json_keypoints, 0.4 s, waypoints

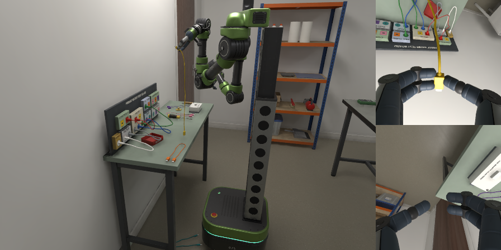R 251 -519 1052, 9 -28 -95, 85 52 -7, 26, tips 0 -22 130, 12 21 131, -12 21 131. L 415 116 1422, 62 35 -70, -23 94 26, 10, tips 0 15 129, 12 -12 130, -12 -12 130. Base. Camera -20 1548 1544, 23 -90 -37, -97 -25 0
{"right": {"points": [239.8, -484.7, 1166.6, 231.2, -530.6, 1053.7, 270.6, -506.7, 1050.4], "thumb": [0.0, -22.1, 129.7], "index": [11.5, 21.0, 130.9], "middle": [-11.5, 21.2, 130.7]}, "left": {"points": [340.3, 74.0, 1505.7, 411.6, 129.8, 1425.5, 418.4, 101.5, 1417.6], "thumb": [0.0, 15.4, 128.9], "index": [11.5, -12.1, 130.2], "middle": [-11.5, -11.6, 130.2]}, "base": [0.0, 0.0, 0.000]}

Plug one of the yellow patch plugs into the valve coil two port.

{"right": {"points": [240.0, -484.7, 1166.6, 231.4, -530.5, 1053.6, 270.7, -506.7, 1050.4], "thumb": [0.0, -21.8, 129.3], "index": [11.5, 21.4, 131.2], "middle": [-11.5, 21.8, 130.8]}, "left": {"points": [340.2, 74.0, 1505.7, 412.7, 125.1, 1424.2, 417.2, 106.4, 1418.9], "thumb": [0.0, 6.9, 125.2], "index": [11.5, -2.0, 123.9], "middle": [-11.5, -2.5, 125.2]}, "base": [0.1, 0.1, 0.000]}
